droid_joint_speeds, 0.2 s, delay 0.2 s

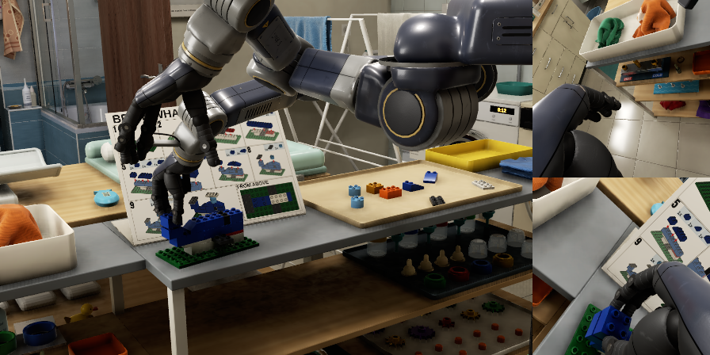R joints -6 89 -98 58 56 -86 99, 602 33 94, 0 0 -100, 86 -51 0, 26, tips 15 26 124, 24 66 125, 6 67 125, -10 43 56, -22 42 51. L joints -24 101 60 115 -74 -112 -83, 400 334 291, 0 0 -100, -100 0 0, 96, tips 15 12 123, 21 -106 124, 4 -106 125, -13 -107 122, -28 -104 102. Torso joints 579. Base. Camera -71 1100 487, 39 -89 -25, -92 -39 -3

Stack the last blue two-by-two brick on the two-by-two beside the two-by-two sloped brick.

[-0.02, -0.06, -0.02, -0.04, -0.04, 0.05, 0.01, 0.89, 0.000, 0.000, 0.000, 0.000, 0.000, 0.000, 0.000, 0.000, 0.000, 0.000, 0.000, 0.000, 0.000, 0.000, 0.000, 0.00, 0.00, 0.01, -0.01, 0.01, 0.01, 0.01, 0.00, 0.000, 0.000, 0.000, 0.000, 0.000, 0.000, 0.000, 0.000, 0.000, 0.000, 0.000, 0.000, 0.000, 0.000, 0.000, 0.000, 0.000, 0.000, 0.00]
